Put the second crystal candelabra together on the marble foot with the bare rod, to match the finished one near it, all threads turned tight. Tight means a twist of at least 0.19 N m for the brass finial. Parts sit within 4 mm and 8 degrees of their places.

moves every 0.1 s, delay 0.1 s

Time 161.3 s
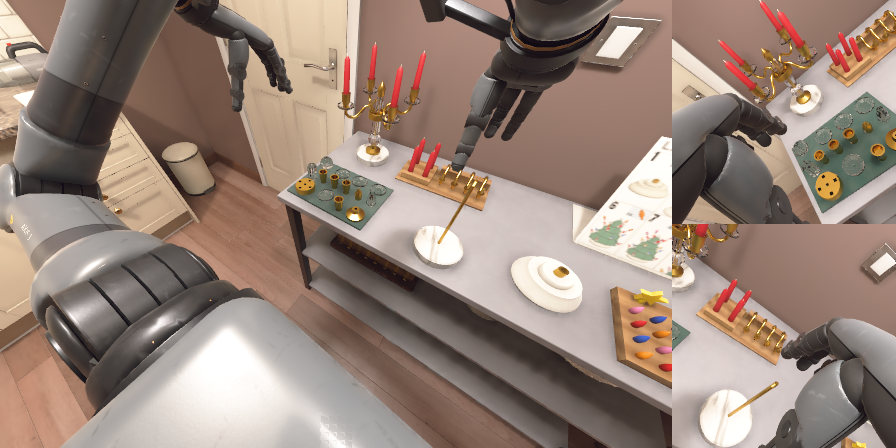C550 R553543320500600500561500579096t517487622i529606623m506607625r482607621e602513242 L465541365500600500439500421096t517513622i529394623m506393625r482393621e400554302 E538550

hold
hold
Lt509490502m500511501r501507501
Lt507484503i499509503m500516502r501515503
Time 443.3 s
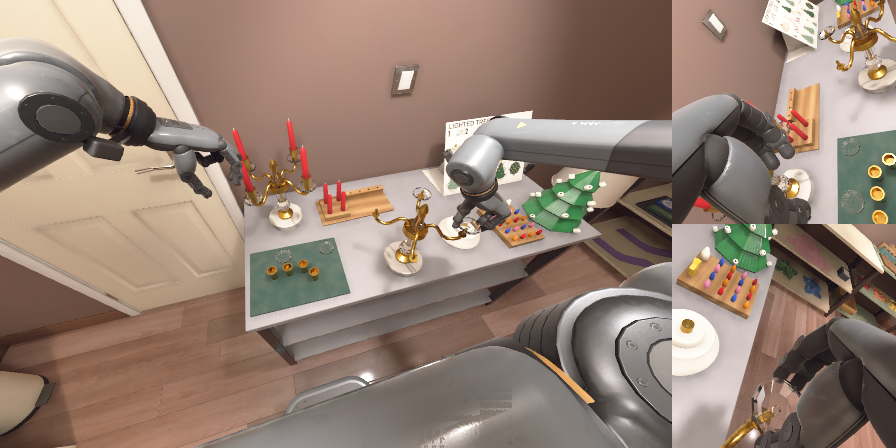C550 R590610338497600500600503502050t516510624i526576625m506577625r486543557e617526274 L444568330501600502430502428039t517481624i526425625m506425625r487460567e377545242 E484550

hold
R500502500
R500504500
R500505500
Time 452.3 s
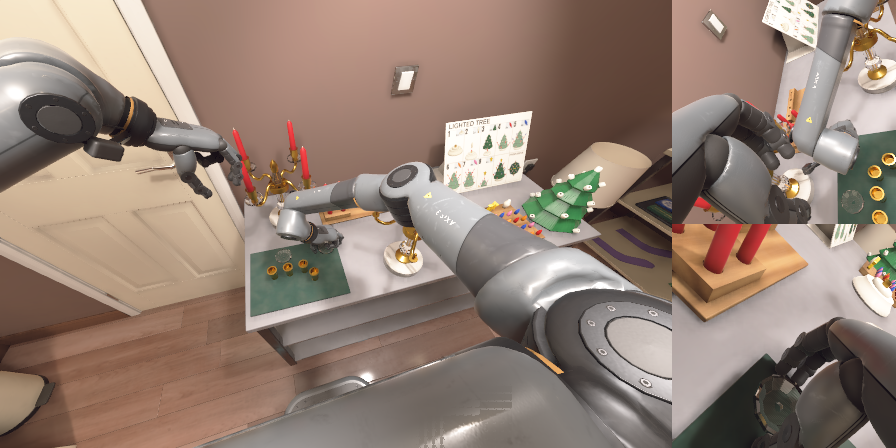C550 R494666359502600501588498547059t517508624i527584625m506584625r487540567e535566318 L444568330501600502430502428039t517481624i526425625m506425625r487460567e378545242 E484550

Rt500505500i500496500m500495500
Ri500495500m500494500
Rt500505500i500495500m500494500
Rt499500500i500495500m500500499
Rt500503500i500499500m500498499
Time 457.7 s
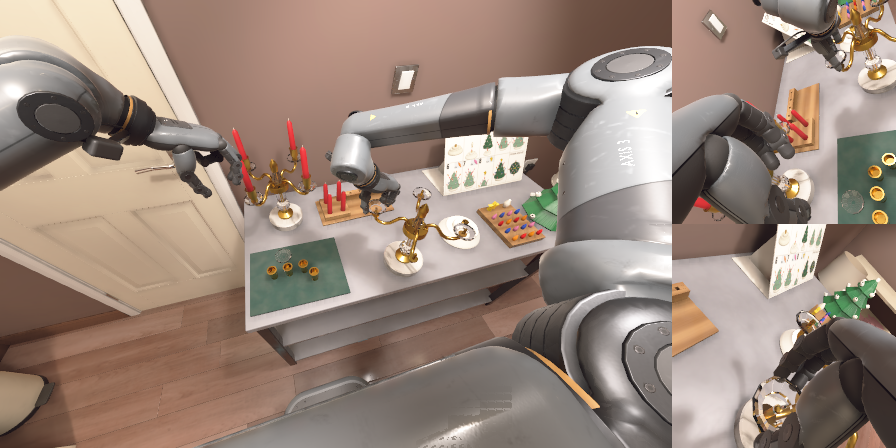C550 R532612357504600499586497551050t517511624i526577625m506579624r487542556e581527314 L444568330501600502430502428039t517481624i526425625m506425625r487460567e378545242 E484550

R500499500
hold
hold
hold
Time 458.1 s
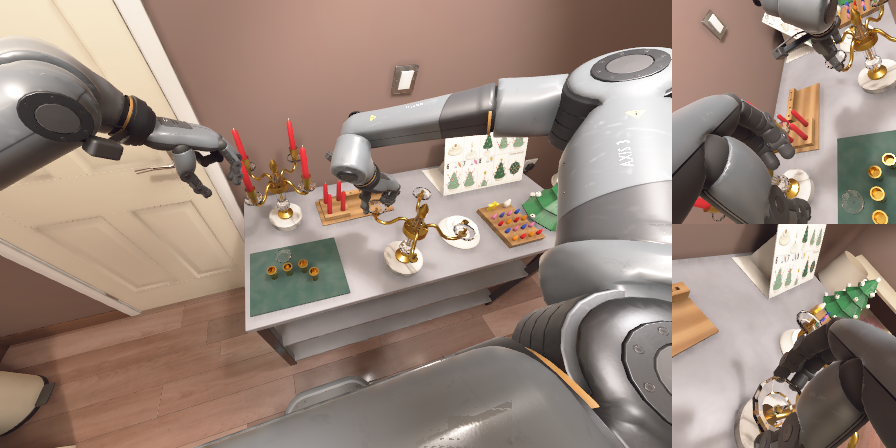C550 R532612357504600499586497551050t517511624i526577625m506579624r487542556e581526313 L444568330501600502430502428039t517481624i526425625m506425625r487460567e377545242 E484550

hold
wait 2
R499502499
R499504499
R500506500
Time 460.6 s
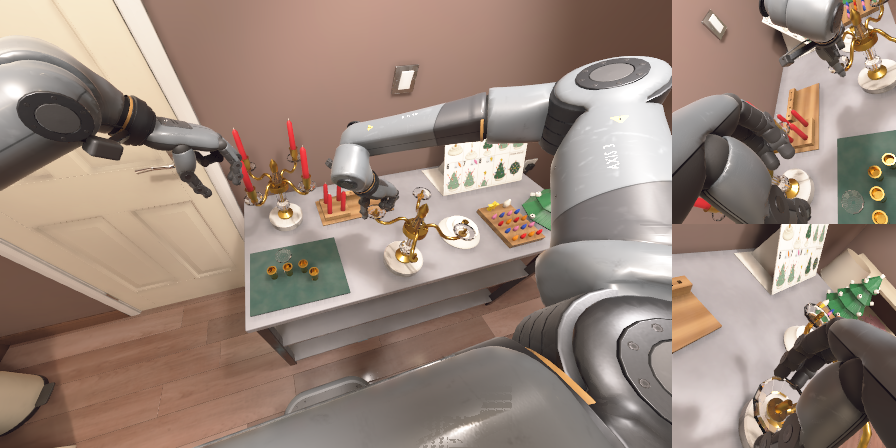C550 R532617357504600499586497551055t516509624i526579625m506581625r487542556e580529315 L444568330501600502430502428039t517481624i526425625m506425625r487460567e377545242 E484550

Rt500494500i501510500m500508500r500499503
Rt501493500i501511500m500510500r500499505
Rt501496500m500507500r500500506
Rr500499506
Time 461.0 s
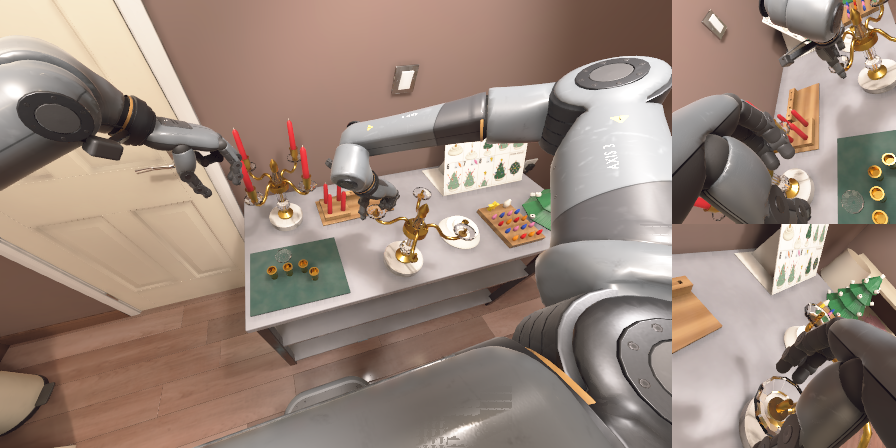C550 R532617357504600499586497551071t517503624i527590625m506590625r487541561e580529315 L444568330501600502430502428039t517481624i526425625m506425625r487460567e378545242 E484550

Rr500499505
Rr500499504
R500496500
R501488499
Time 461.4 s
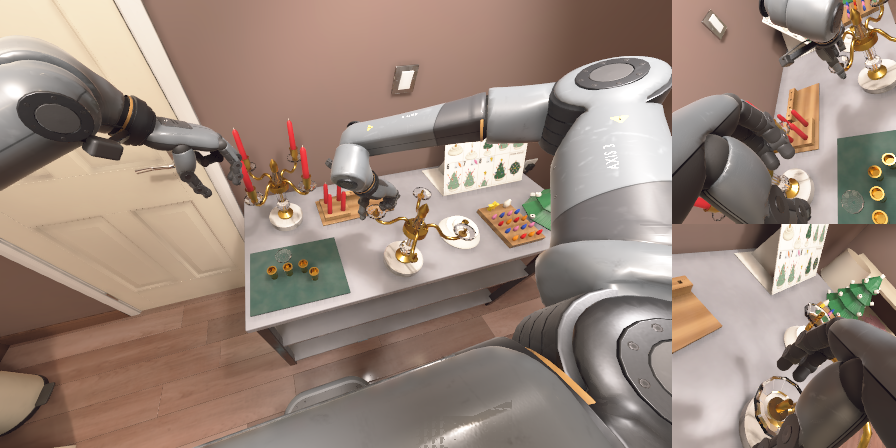C550 R532616357504600499586497551071t517503624i528590625m506591625r487540566e581528314 L444568330501600502430502428039t517481624i526425625m506425625r487460567e378545242 E484550

R499481499500499500500
R494478500500495500500
R485481499500490500500
R470487498500486500500
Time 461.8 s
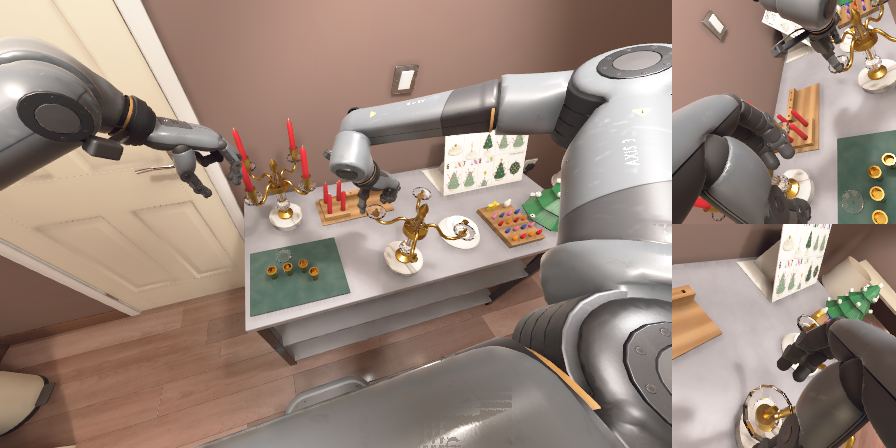C550 R529608357503600500582497558071t517503624i528590625m506591625r487540566e581525313 L444568330501600502430502428039t517481624i526425625m506425625r487460567e377545242 E484550

R458496497500483500500
R450505496501482501500
R447514494501482501500
R449521493500483500500
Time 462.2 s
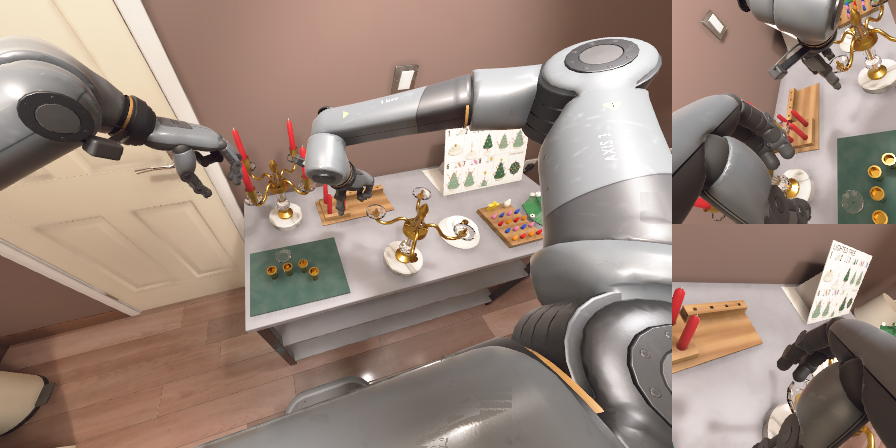C550 R508610355503600501564497577071t517503624i528590625m506591625r487540566e570526318 L444568330501600502430502428039t517481624i526425625m506425625r487460567e378545242 E484550

R451526493500483501500
R454530493500484501500
R455532492501484501500
R457534492501484501500
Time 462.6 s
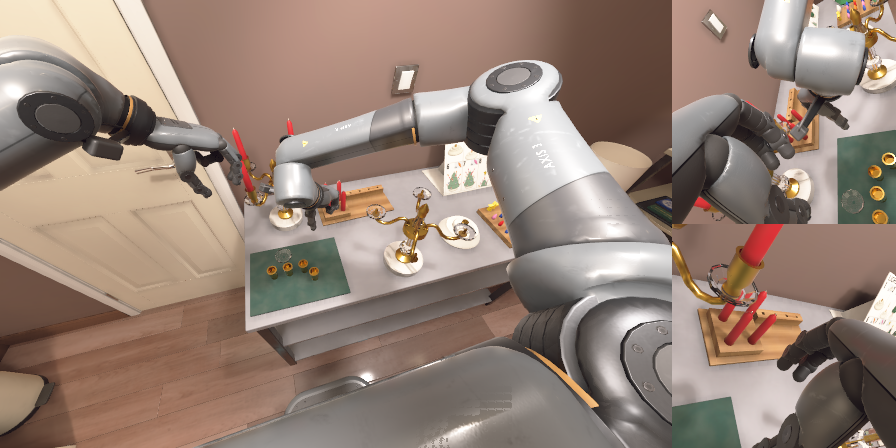C550 R488622352503600501543498590071t517503624i528590625m506591625r487540566e554534322 L444568330501600502430502428039t517481624i526425625m506425625r487460567e377545242 E484550

R459536493500485501500
R460539493500485501500
R462540494500485502500
R466541496500485502500
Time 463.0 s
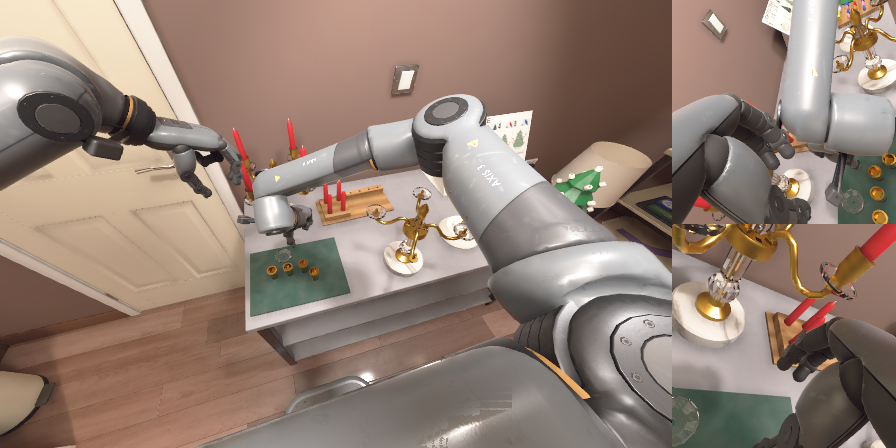C550 R470638349501600501521498598071t517503624i528590625m506591625r487540566e540544322 L444568330501600502430502428039t517481624i526425625m506425625r487460567e378545242 E484550

R472538497500486501500
R480529498501489501500
R489519500501493501500
R497510500
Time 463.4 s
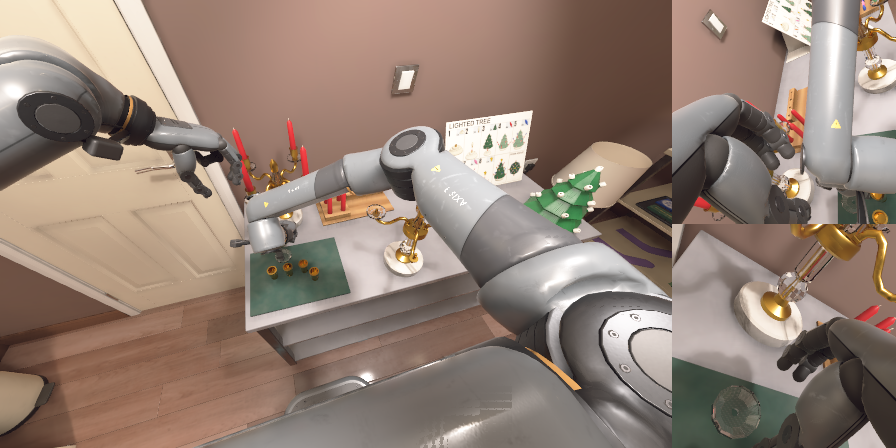C550 R461651348501600502505498600071t517503624i528590625m506591625r487540566e532553320 L444568330501600502430502428039t517481624i526425625m506425625r487460567e378545242 E484550

R500503501500499501500
R501500500
hold
R499502500
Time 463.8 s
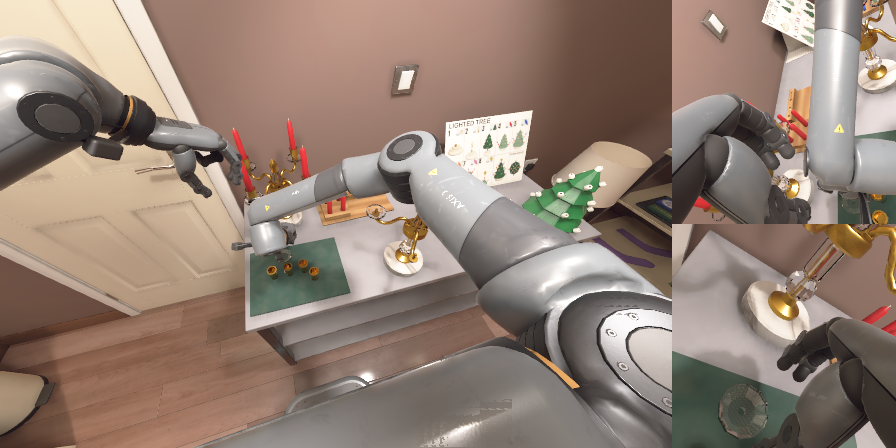C550 R460652348500600502504498600071t517503624i528590625m506591625r487540566e533553320 L444568330501600502430502428039t517481624i526425625m506425625r487460567e377545242 E484550

R496509501500499500500t500505500i500498500m500498500
R493515502500498500500t500501500i500499500m500499500
R492519502500498500500t500503500m500498500
R493519502t500509500i500496500m500495499r500500498
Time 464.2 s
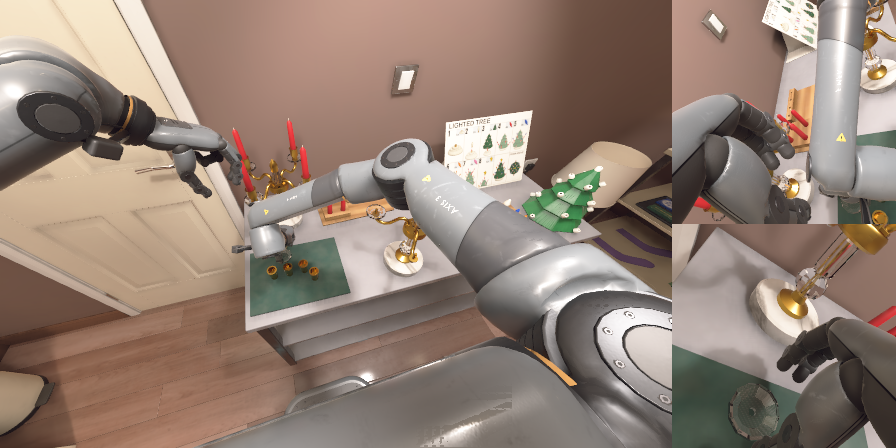C550 R458658349500600501502499600068t517505624i527589625m506589625r487540566e529558318 L444568330501600502430502428039t517481624i526425625m506425625r487460567e378545242 E484550

R496518501500499500500t500501500i500500499m500499500r500500501
R499515501t500498500i500499500r500500501
R500512500r500500501
R500509500
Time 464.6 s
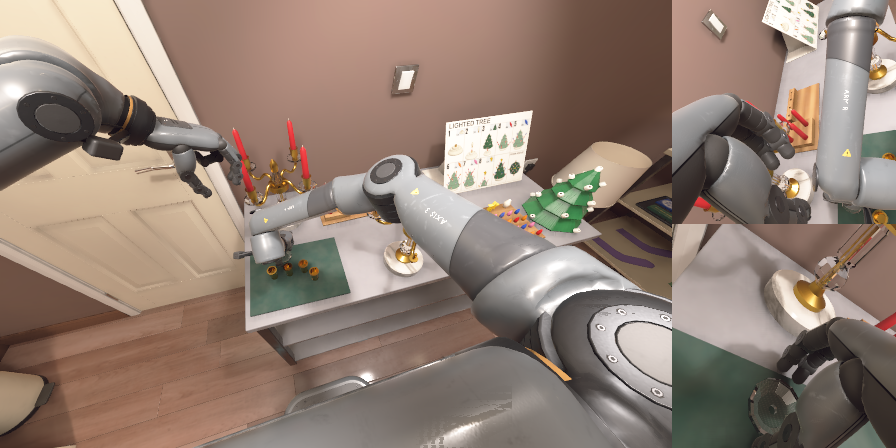C550 R457665349500600501501499600065t517506624i527588625m506588625r487540567e527563316 L444568330501600502430502428039t517481624i526425625m506425625r487460567e378545242 E484550

R500504500t500499500
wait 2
Rt500505500i500496500m500496500
Ri500495500m500495500
R500501500501500500500m500495500
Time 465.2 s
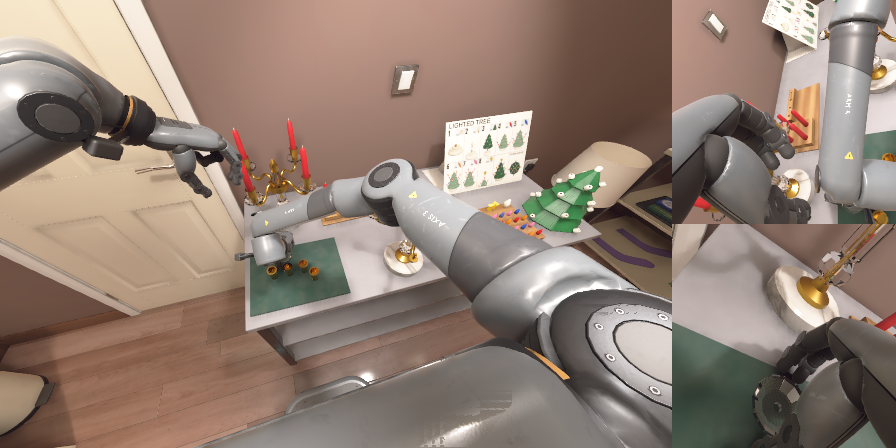C550 R457666349500600501501499600064t517506624i527586625m506587625r487540567e527563316 L444568330501600502430502428039t517481624i526425625m506425625r487460567e378545242 E484550

Rt500505500i500495500m500495500
Rt500505500i500495500m500495500
Ri500495500m500495500
Rt500505500i500495500m500495500
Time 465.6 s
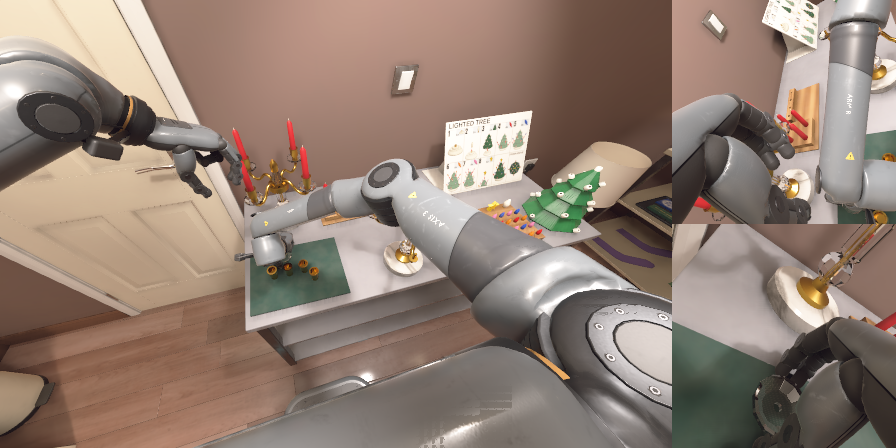C550 R457665349500600502501498600055t516508623i527580625m506581625r487540567e527563316 L444568330501600502430502428039t517481624i526425625m506425625r487460567e377545242 E484550

Rt500505500i500495500m500495500
Rt500501500i500495500m500500499
Rt501505500i500499500m500498499
Rt501512500i500497500m500496499r500500497
Rt501519499i500494499m500492499
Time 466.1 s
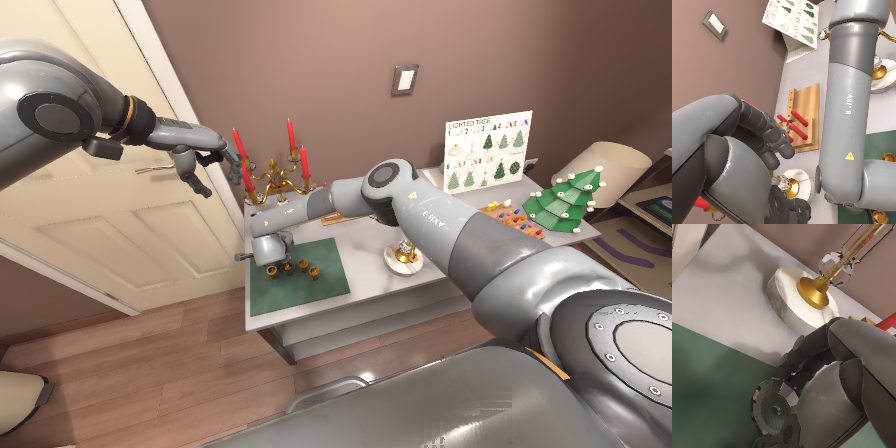C550 R457665349500600502501498600053t516508623i526576625m506578624r487540567e527563316 L444568330501600502430502428039t517481624i526425625m506425625r487460567e378545242 E484550

Rr500500497
Rt501519498i499492498m500491498r500500497
Rr500500497
Rr500500497
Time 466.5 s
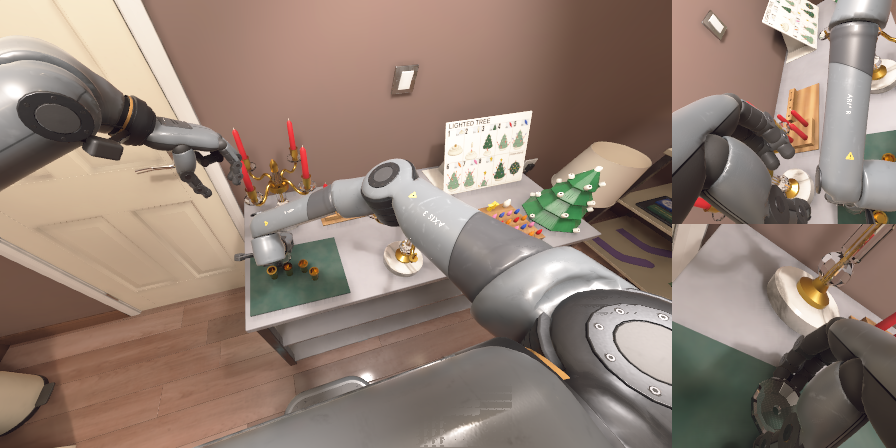C550 R457665349500600501501499600050t516510624i526576625m506577625r487540562e527563316 L444568330501600502430502428039t517481624i526425625m506425625r487460567e378545242 E484550

Rr500500497
R501500501
R501495501r500501497
R501489501500501500500
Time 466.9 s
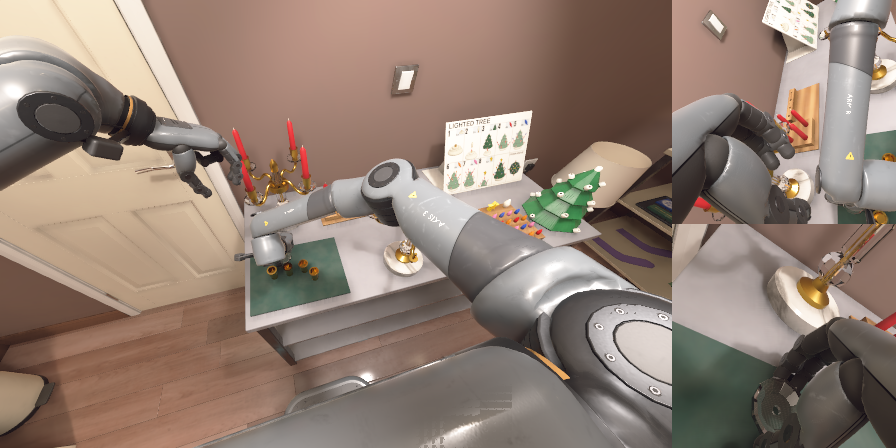C550 R457665349500600502501498600050t516510624i526576624m506577625r487540559e527563316 L444568330501600502430502428039t517481624i526425625m506425625r487460567e378545242 E484550

R501483501500505500500
R503481502500510500500r500501499
R506482502500515500500
R510484503500518500500
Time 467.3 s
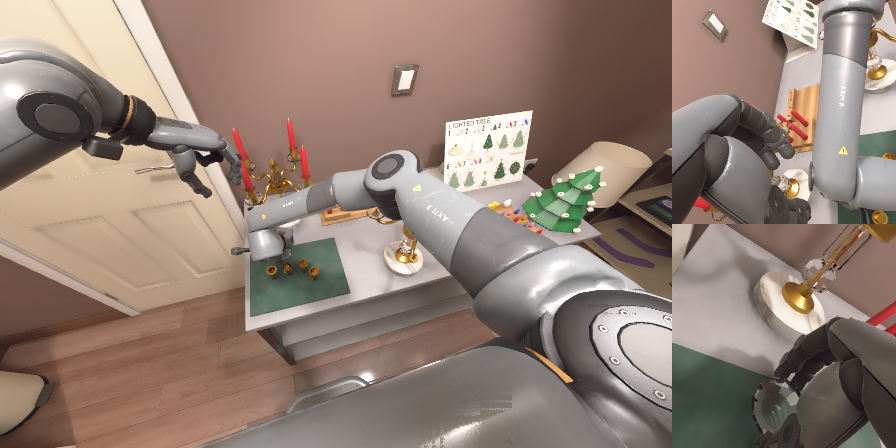C550 R458658350500600502511498599050t516510624i526576624m506577625r487542557e527559317 L444568330501600502430502428039t517481624i526425625m506425625r487460567e377545242 E484550

R513486504500519500500
R516487504499519500500
R518487503499518500500
R519487501500518500500
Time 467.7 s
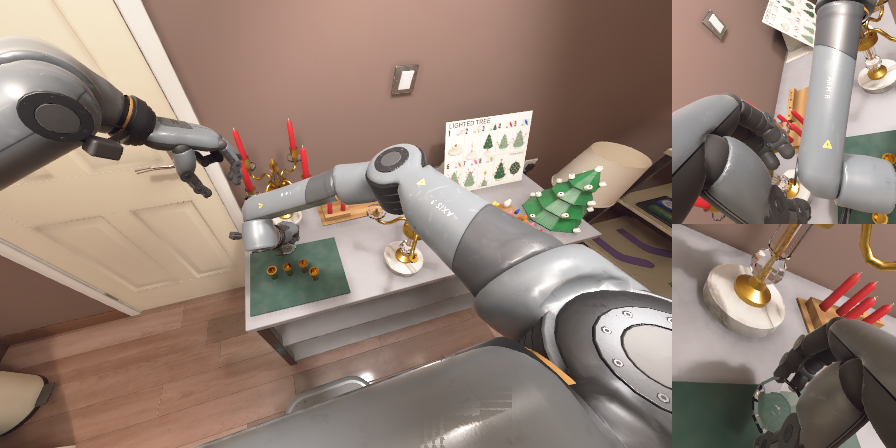C550 R464652352500600501539499592050t516510624i526576624m506577625r487542557e529557318 L444568330501600502430502428039t517481624i526425625m506425625r487460567e378545242 E484550

R519487499500519500500
R520488499500519500500
R521489497500518500500
R522489496499518500500
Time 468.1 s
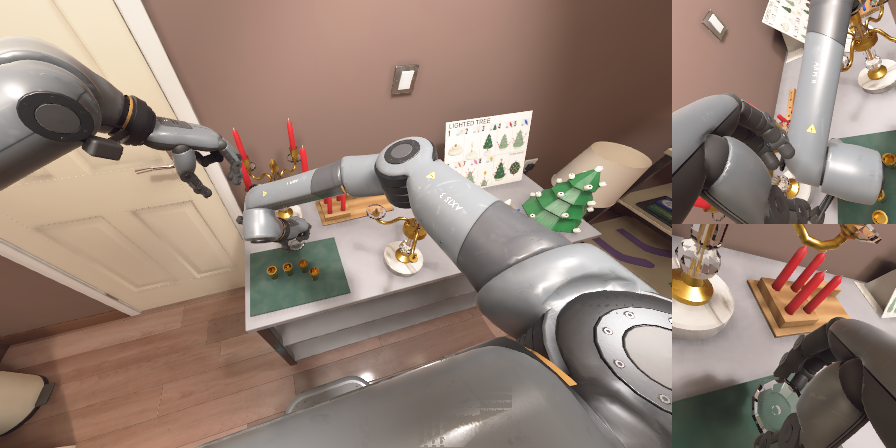C550 R473647351500600502563499577050t516510624i526576624m506577625r487542557e533555320 L444568330501600502430502428039t517481624i526425625m506425625r487460567e378545242 E484550

R522489494499519500500
R523489493500519500500
R523489492500518500500
R523489490499518500500
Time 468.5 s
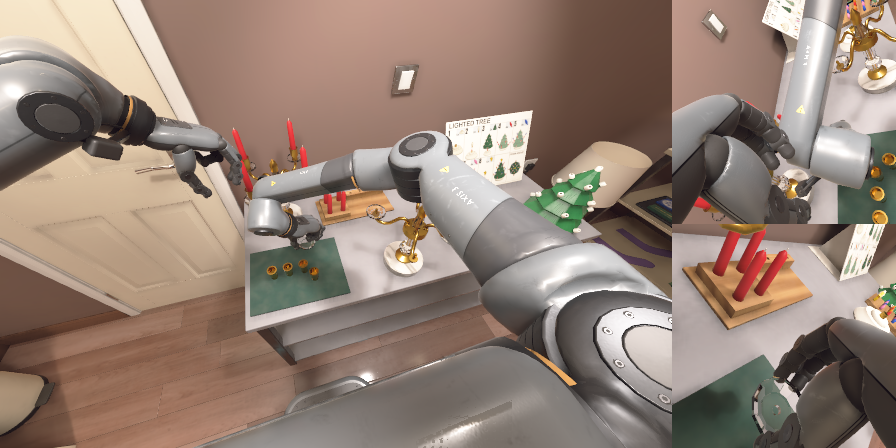C550 R482642349499600502582500557050t516510624i526576624m506577625r487542557e539553321 L444568330501600502430502428039t517481624i526425625m506425625r487460567e378545242 E484550

R523490489499519500500
R523490489500519500500
R523490488500519499500
R524489487499519499500
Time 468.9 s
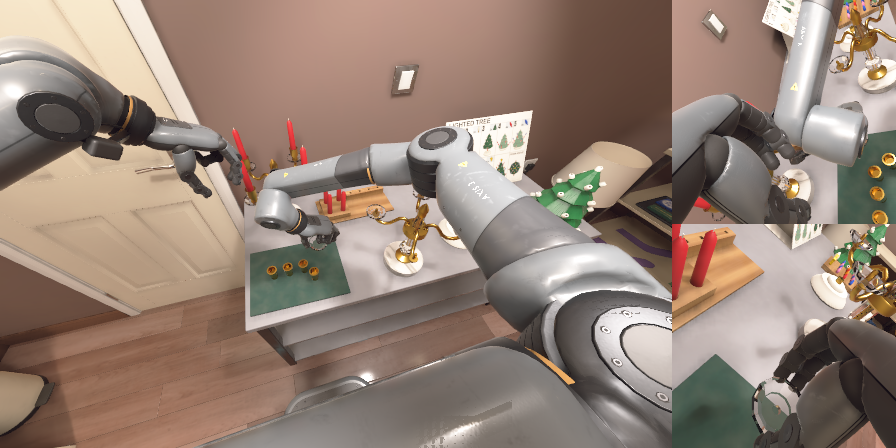C550 R492637344499600502595500531050t516510624i526576624m506577625r487542557e547552322 L444568330501600502430502428039t517481624i526425625m506425625r487460567e378545242 E484550

R523489486499518500500e519494501
R523489485500518500500e516487501
R523489485500519500500e516484501
R523489484500519500500e518486500
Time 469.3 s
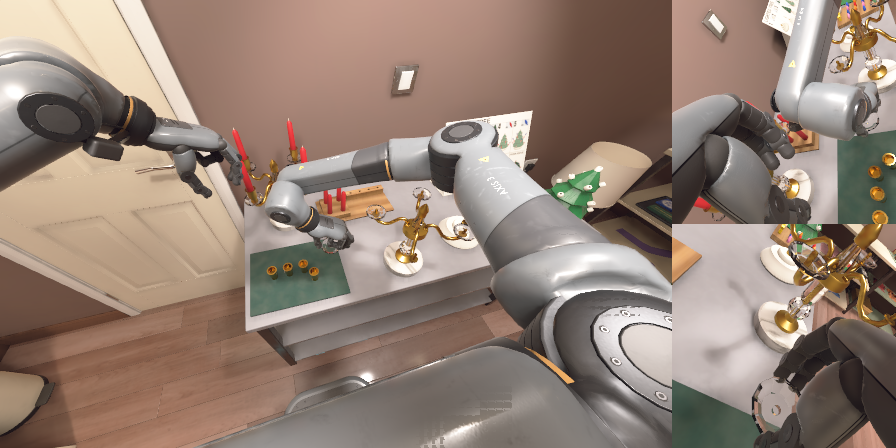C550 R502632337500600502600500504050t516510624i526576624m506577625r487542557e554547323 L444568330501600502430502428039t517481624i526425625m506425625r487460567e377545242 E484550

R522489484500519500500e521490498 Le500495499
R523489483499519500500e524493497
R523488483499518500500
R522487484500518500500
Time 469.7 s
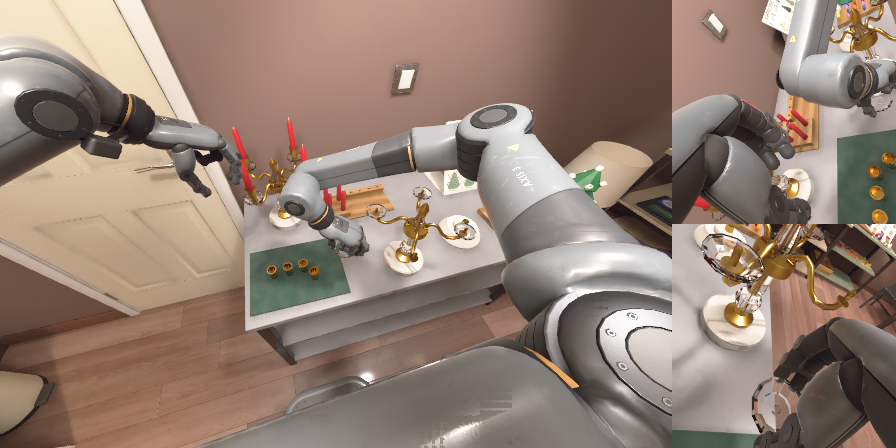C550 R512626330500600503597501475050t516510624i526576624m506577625r487542557e565542321 L444567330501600502430502428039t517481624i526425625m506425625r487460567e378543242 E484550

R522488484500519500500
R522488484499519500500
R523487484499519500500
R523486485500519500500
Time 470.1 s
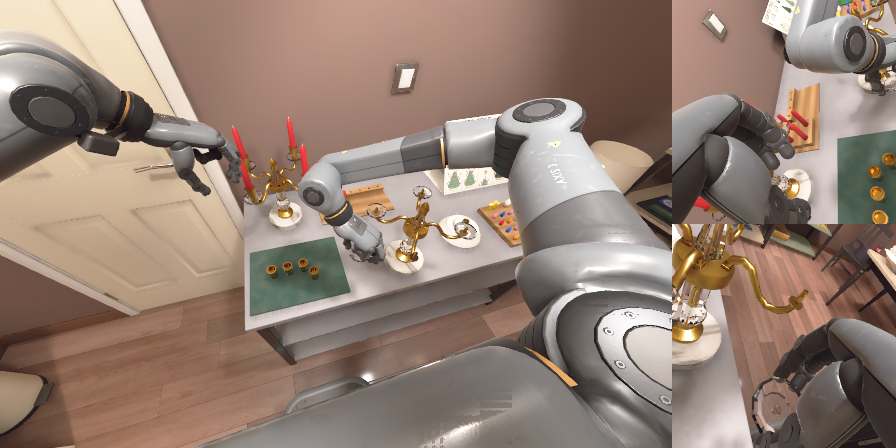C550 R522621323500600503586501449050t516510624i526576624m506577625r487542557e577540318 L444567330501600502430502428039t517481624i526425625m506425625r487460567e378543242 E484550

R522486486500518500500
R522487486499518500500
R523486488499519500500
R524486491500519500500
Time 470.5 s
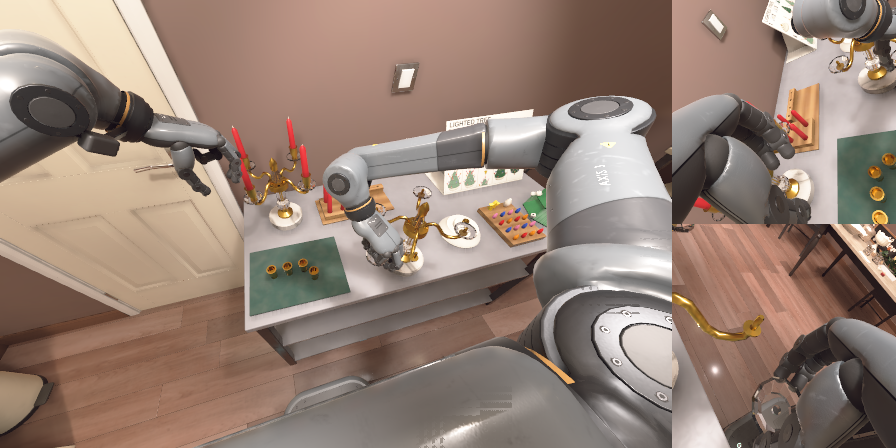C550 R532615317501600503568502427050t516510624i526576624m506577625r487542557e590537311 L444567330501600502430502428039t517481624i526425625m506425625r487460567e378543242 E484550

R526486493500519500500
R526486496500517500500
R523488500500514500500
R517492502500511500500
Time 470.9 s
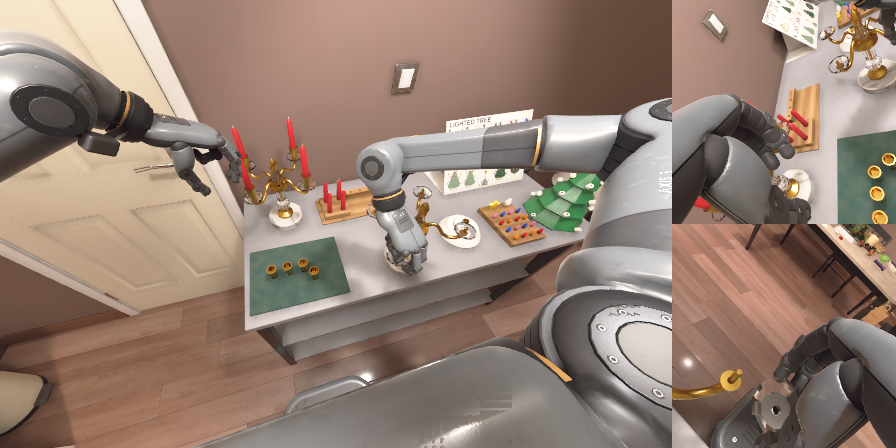C550 R543608314501600503546503411050t516510624i526576624m506577625r487542557e602533301 L444567330501600502430502428039t517481624i526425625m506425625r487460567e377543242 E484550

R509497501
R502499500499501499500
hold
hold
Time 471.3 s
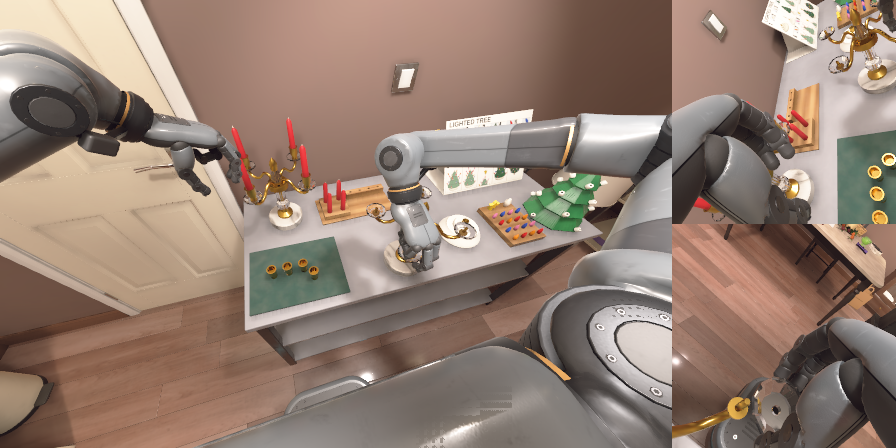C550 R546607315502600503540502408050t516510624i526576624m506577625r487542557e604533299 L444567330501600502430502428039t517481624i526425625m506425625r487460567e377543242 E484550

R506501503
R512502506
R514502507
R512501506
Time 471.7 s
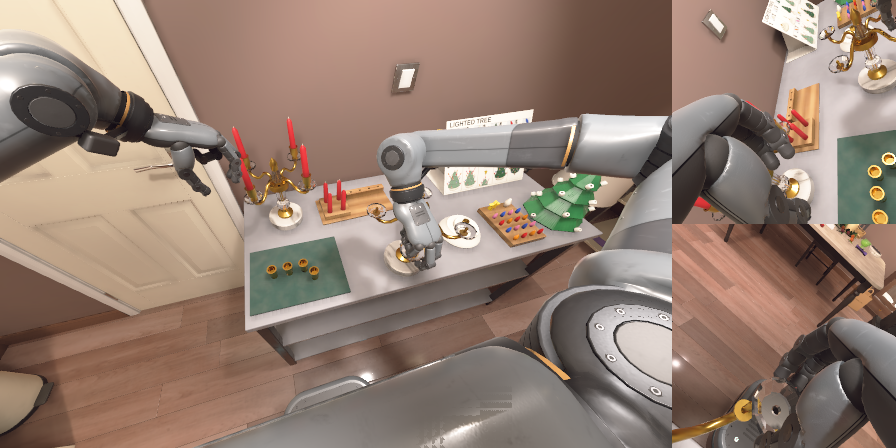C550 R549607316502600503540501408050t516510624i526576624m506577625r487542557e605533297 L444567330501600502430502428039t517481624i526425625m506425625r487460567e378543242 E484550

R507501504
R502500501
hold
hold
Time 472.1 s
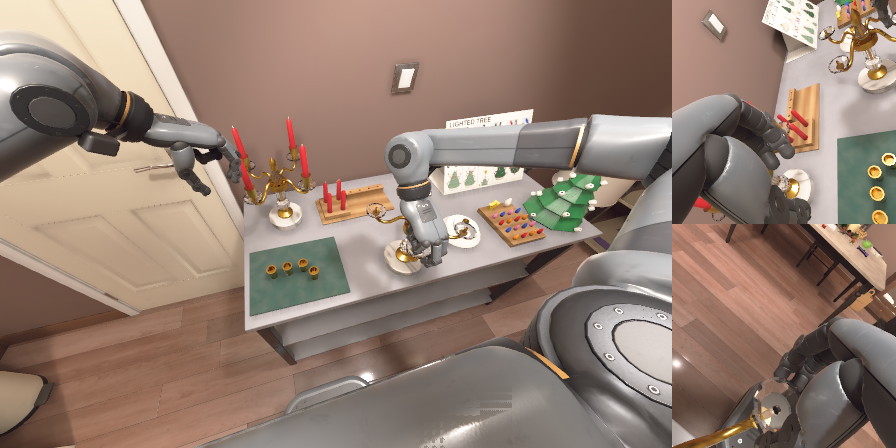C550 R552608318502600502540501408050t516510624i526576624m506577625r487542557e606532296 L444567330501600502430502428039t517481624i526425625m506425625r487460567e378543242 E484550

R500501500
R500503500
R500504500
R500504500
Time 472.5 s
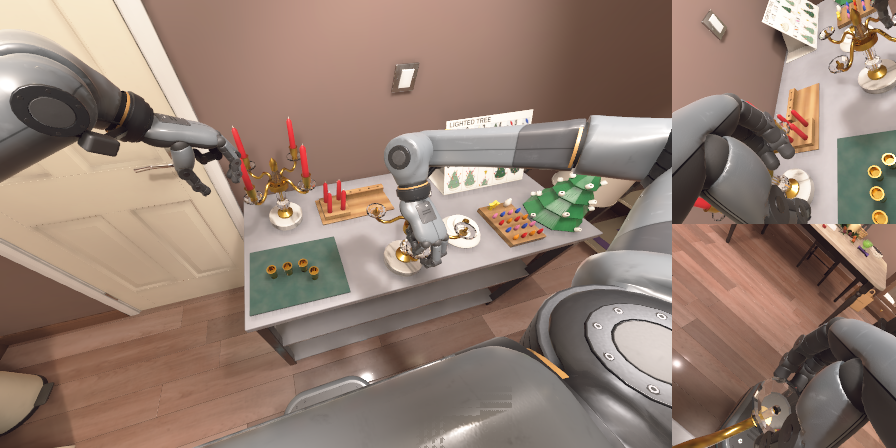C550 R552609318502600503540501408050t516510624i526576624m506577625r487542557e606533297 L444567330501600502430502428039t517481624i526425625m506425625r487460567e377543242 E484550

R500504500
R500504500
R500503500
R500504500
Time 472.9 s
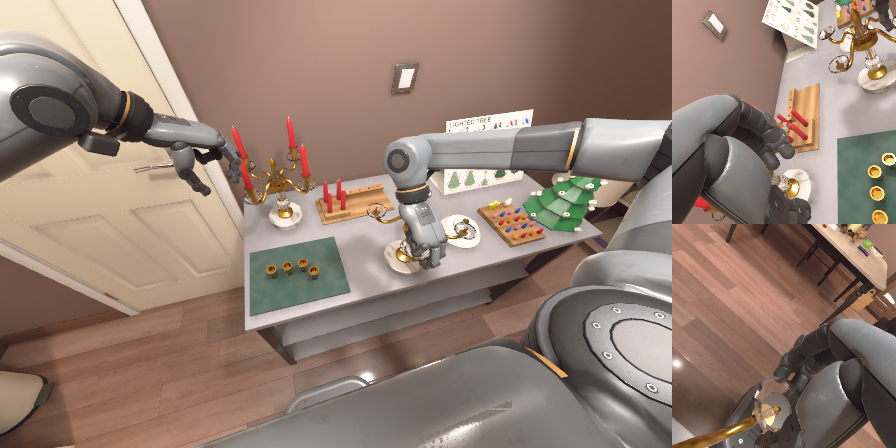C550 R552610318502600502540501408050t516510624i526576624m506577624r487542557e605533297 L444567330501600502430502428039t517481624i526425625m506425625r487460567e378543242 E484550

R500500500
hold
hold
hold
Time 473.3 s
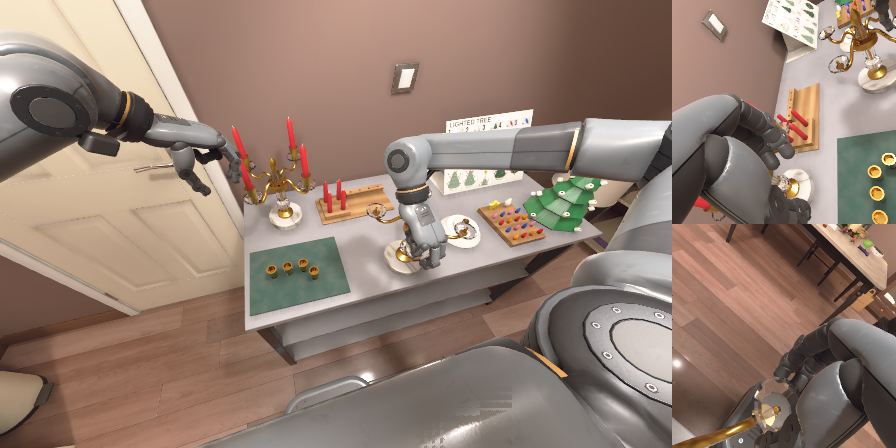C550 R552610318502600502540501408050t516510624i526576624m506577624r487542557e605533297 L444567330501600502430502428039t517481624i526425625m506425625r487460567e378543242 E484550

R500499500
hold
R500501500
R500503500
R500504500
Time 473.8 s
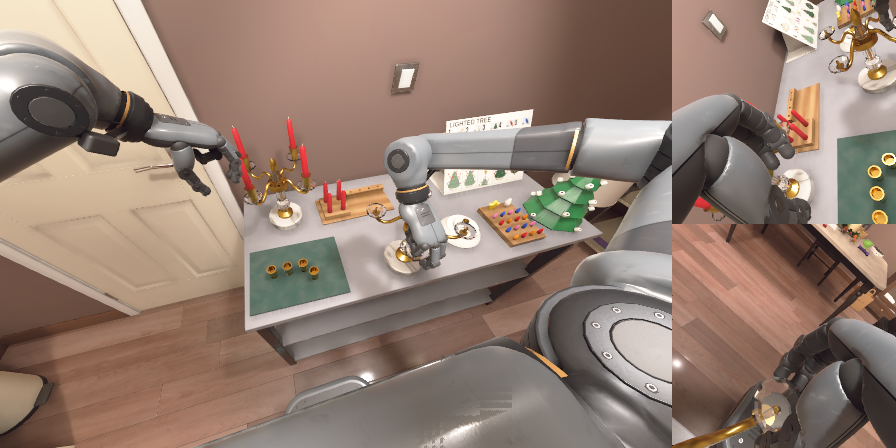C550 R552610318502600503540501408050t516510624i526576624m506577624r487542557e605534297 L444567330501600502430502428039t517481624i526425625m506425625r487460567e378543242 E484550

R500505501
R500505501
R501505500
R501505500
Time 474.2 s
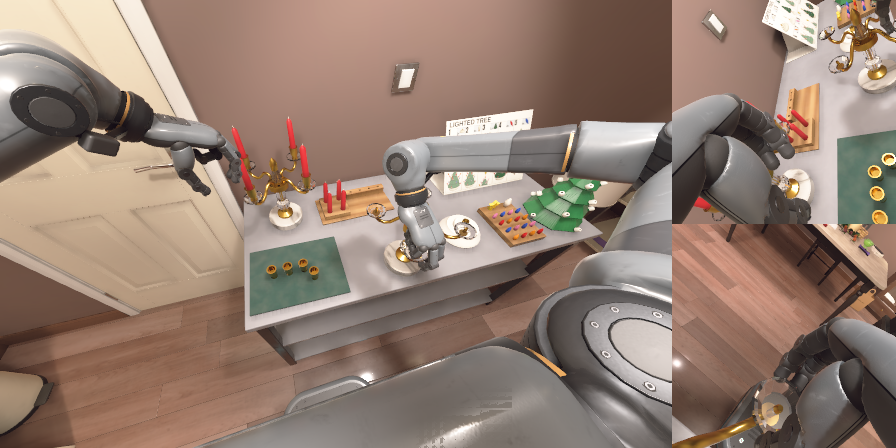C550 R552613318502600502540501408050t516510624i526576624m506577624r487542557e605534298 L444567330501600502430502428039t517481624i526425625m506425625r487460567e378543242 E484550

R500505501
R500505501
R500505501
R500504500t501518498i500493500m500490498r500501500
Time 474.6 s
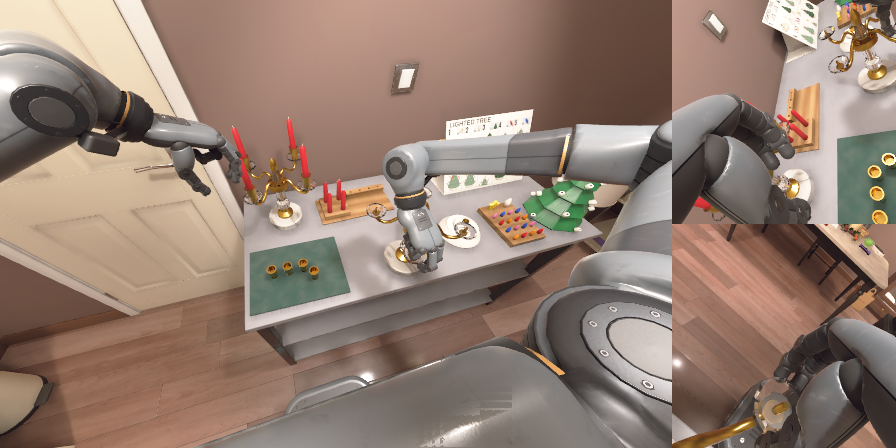C550 R552615318502600502540501408050t516510624i526576624m506577624r487542557e605535299 L444567330501600502430502428039t517481624i526425625m506425625r487460567e378543242 E484550

hold
hold
hold
Rt501513499i500494499m500492498
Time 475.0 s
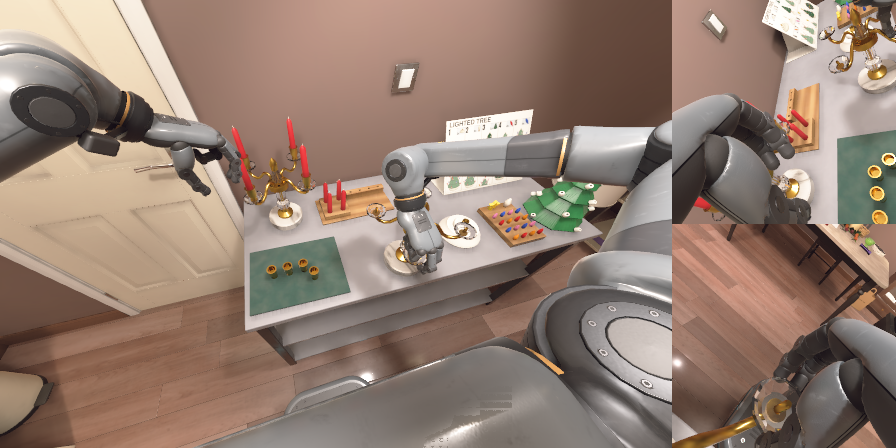C550 R552615318502600503540501408053t516509624i526577625m506579625r486543557e605535299 L444567330501600502430502428039t517481624i526425625m506425625r487460567e378543242 E484550

Rt500504500i500498500m500497500
Rt500499500i500501500m500501500
Rt500499500i500502500
Rt500498500i500502500m500502500
Rt500498500i500502500m500502500
Rt500495500i501507500m500507500r500499501
R500500500t501496500i501509500m500508500r500499505
Rt501499500i501507500m500506500r500497507
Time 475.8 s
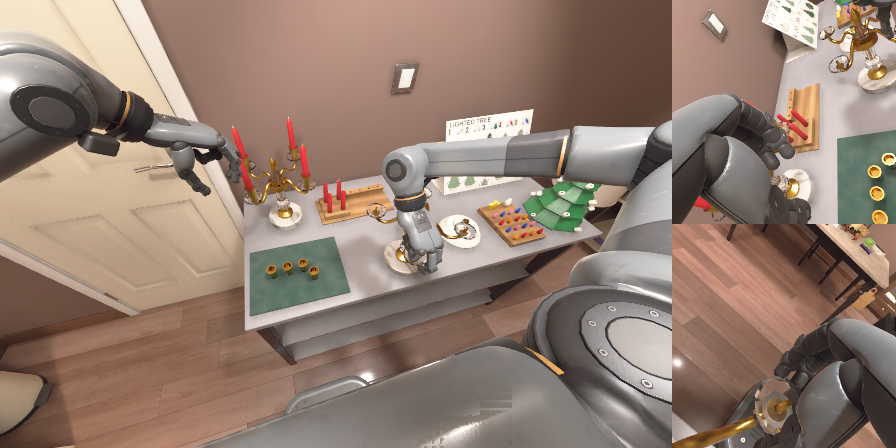C550 R552616318502600503540501408061t516506624i527582625m506583625r486542557e605535298 L444567330501600502430502428039t517481624i526425625m506425625r487460567e378543242 E484550

Rr500498507
Rr500499505
Rt500501500r500500503
R500499500
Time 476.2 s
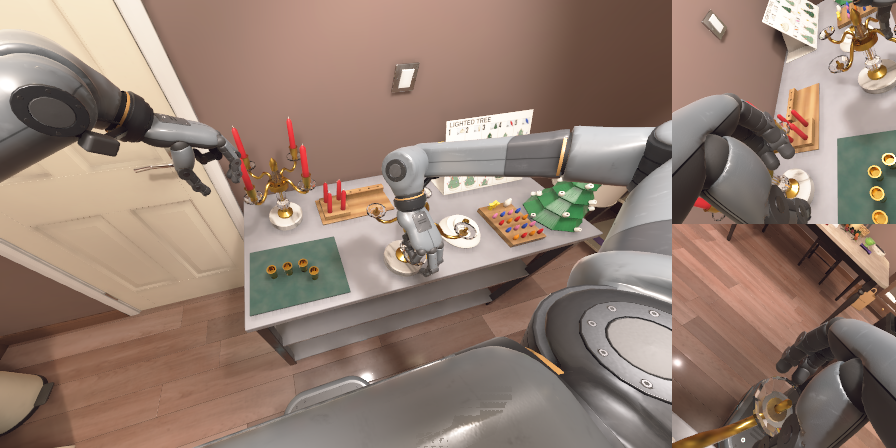C550 R552616318502600503540501408065t517506624i527587625m506587625r487540565e605535298 L444567330501600502430502428039t517481624i526425625m506425625r487460567e378543242 E484550

R500491500r500500501
R499483500
R496480499500495500500
R490481498500490500500
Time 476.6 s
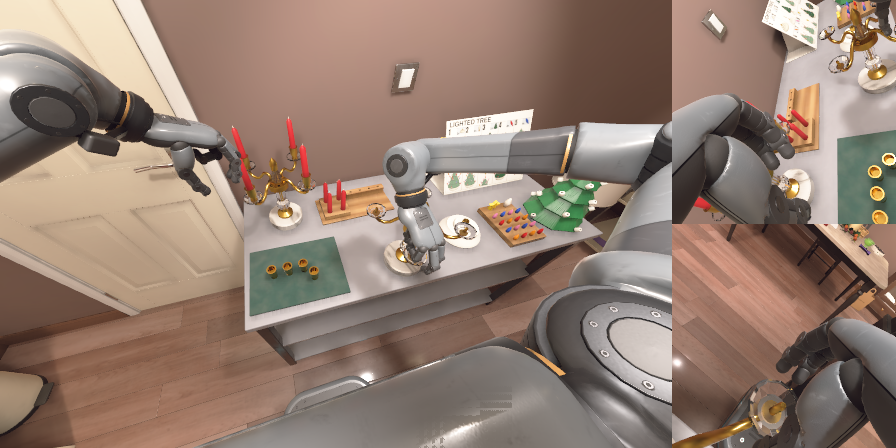C550 R552611318502600503541502409065t517506624i527587625m506587625r487540566e605534298 L444567330501600502430502428039t517481624i526425625m506425625r487460567e377543242 E484550

R479486496500486500500
R469493495499483500500
R463500496499482499500
R460504497499482499500e465505529
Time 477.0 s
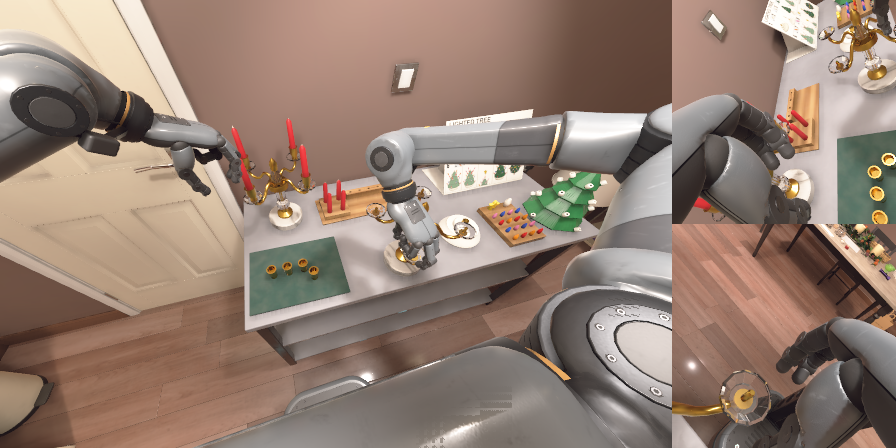C550 R541606316501600502560501420065t517506624i527587625m506587625r487540567e596535306 L444567330501600502430502428039t517481624i526425625m506425625r487460567e377543242 E484550

R460508498500482500500
R460512498500482501500
R461515499499482501500e457502521
R463517501500482500500e454499518
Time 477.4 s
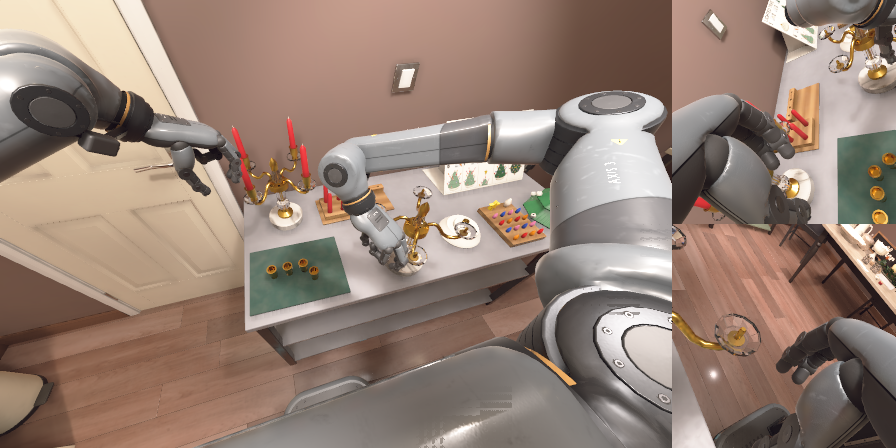C550 R524610316501600501580500440065t517506624i527587625m506587625r487540567e578537317 L444567330501600502430502428039t517481624i526425625m506425625r487460567e378543242 E484550

R464518503500481500500
R465520503500481500500e456505511
R467522505500482500500e456500507
R469523506500482500500
